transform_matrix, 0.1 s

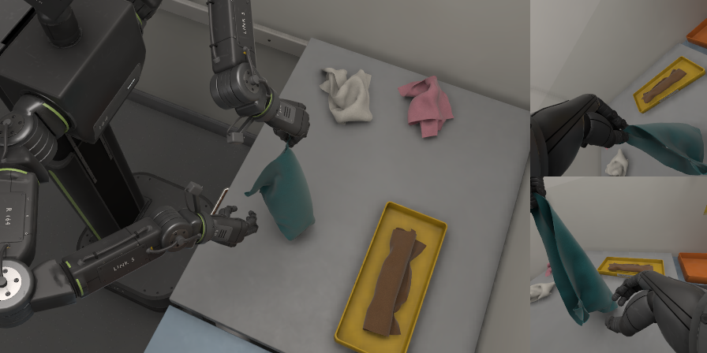R 479 -106 1074, -10 71 -69, 99 0 -14, 24, tips 13 21 104, 20 58 105, 5 58 105, -8 34 56, -18 33 50. L 535 18 1229, -5 17 -98, -97 -26 0, 0, tips 12 -33 105, 22 -40 105, 4 -39 106, -9 -36 47, -18 -35 43. Base. Camera 737 -531 2172, -20 42 -88, 91 42 -1
right matrix: 0.098 0.990 -0.099 0.479 0.700 0.002 0.714 -0.106 0.707 -0.139 -0.693 1.074; gripper: 0.024; thumb: 0.013 0.021 0.104; index: 0.020 0.058 0.105; middle: 0.005 0.058 0.105; ring: -0.008 0.034 0.056; little: -0.018 0.033 0.050
left matrix: 0.255 -0.966 -0.048 0.535 -0.950 -0.260 0.171 0.018 -0.177 0.002 -0.984 1.229; gripper: 0.000; thumb: 0.012 -0.033 0.105; index: 0.022 -0.040 0.105; middle: 0.004 -0.039 0.106; ring: -0.009 -0.036 0.047; little: -0.018 -0.035 0.043
base: 0.000 0.000 0.000

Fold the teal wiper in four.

right matrix: 0.105 0.990 -0.091 0.480 0.708 -0.010 0.706 -0.104 0.699 -0.138 -0.702 1.077; index: 0.020 0.057 0.105; middle: 0.005 0.057 0.105; ring: -0.008 0.034 0.055; little: -0.018 0.033 0.051
left matrix: 0.263 -0.964 -0.049 0.536 -0.948 -0.268 0.171 0.017 -0.178 0.002 -0.984 1.229; thumb: 0.013 -0.045 0.101; index: 0.019 -0.034 0.103; middle: 0.004 -0.033 0.103
